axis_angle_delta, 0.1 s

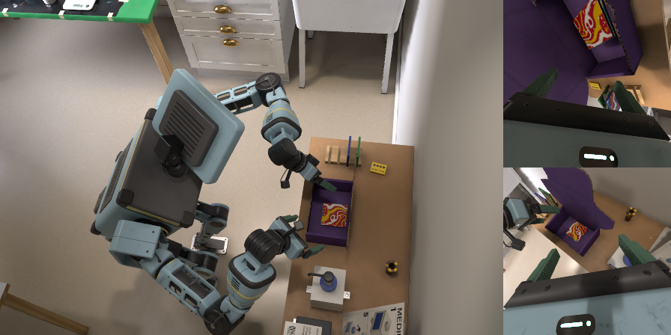R 596 -151 274, 48 52 -71, 74 -67 1, 110. L 620 90 150, 64 -3 -77, -53 71 -47, 104. Base. Camera 703 -642 1615, -20 45 -87, 97 19 -13

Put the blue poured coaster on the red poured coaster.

right position: 0.0 0.0 0.0
left position: -0.2 3.1 0.8; rotation: -0.63 -0.11 0.77 23.5
